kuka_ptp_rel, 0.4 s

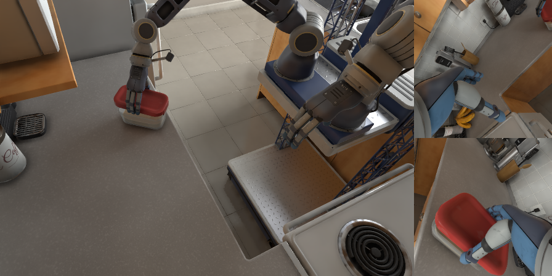R joints 41 57 49 81 -10 36 -59, 806 -171 97, 0 0 -100, 63 78 0, 81, tips 11 -14 101, 18 95 101, 3 93 102, -10 93 101. L joints 21 -6 -8 117 26 40 -46, 574 278 332, 0 0 -100, -100 0 0, 81, tips 13 10 103, 18 -89 104, 3 -89 105, -11 -90 102. Torso joints 605. Camera 940 504 743, -32 -54 -78, -90 44 6

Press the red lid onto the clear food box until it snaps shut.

R: PTP_REL {A1 0.24, A2 0.48, A3 0.02, A4 -0.45, A5 -0.12, A6 0.64, A7 -0.69}
R: GRIP(80.5)
R: SET_thumb({thumb_x 1.0, thumb_y 0.0, thumb_z 0.0})
R: SET_middle({middle_x 0.4, middle_y -0.9, middle_z 0.4})
R: SET_ring({ring_x -0.2, ring_y -1.8, ring_z 0.4})
